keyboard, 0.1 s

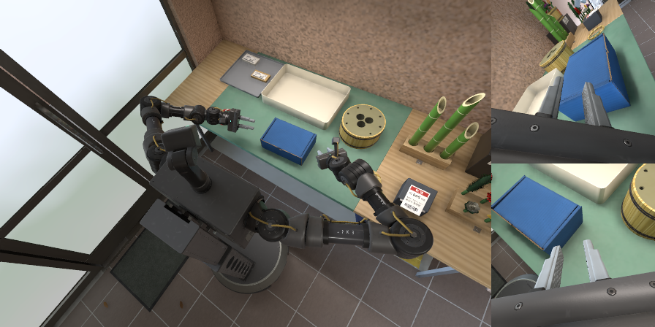R 169 1020 550, -14 68 72, 97 -4 23, 30. L -152 1070 769, 95 13 -28, -27 80 -53, 28. Base. Camera 1217, -15 88 45, 99 17 0

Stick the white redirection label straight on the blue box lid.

R> d17 r8 s19 i1 e2
